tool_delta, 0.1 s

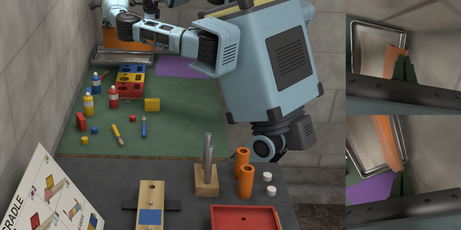R -89 725 2064, -5 88 48, 1 -48 88, 2. L -291 725 2065, -22 84 49, 7 -49 87, 2. Base. Camera 898, 2 50 86, 100 -3 0

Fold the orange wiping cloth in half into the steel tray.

R510519515494500500498 L509518515494504500498 B500500500
